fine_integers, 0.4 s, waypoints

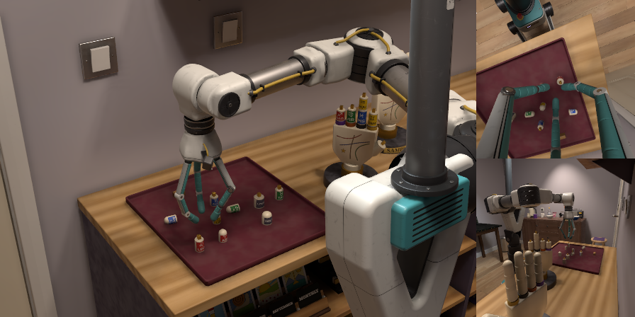R 512 46 92, 0 0 -100, 79 61 -1, 29, tips 0 -21 199, 18 10 199, -18 11 200. Base. Camera -454 647 873, 71 -51 -49, -58 -81 -1
51193,4560,9227,-13910,-28151,99,2920,0,-2117,19942,1796,1032,19908,-1812,1083,19985,0,0,0

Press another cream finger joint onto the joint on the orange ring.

51219,6060,7271,-13574,-28347,-10,2919,0,-2123,19939,1811,1030,19905,-1799,1085,19990,-1,-9,1
